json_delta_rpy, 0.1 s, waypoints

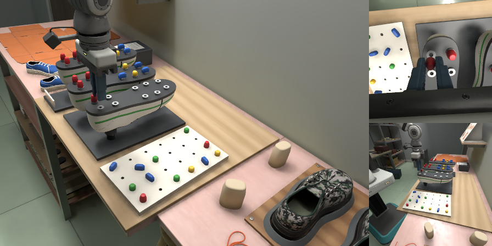R 479 239 191, -1 -1 -100, -29 96 0, 15. Camera 407 -384 558, 36 72 -59, 92 -39 9

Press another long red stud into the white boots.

{"arm": {"position": {"x": 0.3, "y": 0.4, "z": 0.3}, "rotation": {"roll": 0.1, "pitch": 0.0, "yaw": 0.3}, "grip": 0.00}}
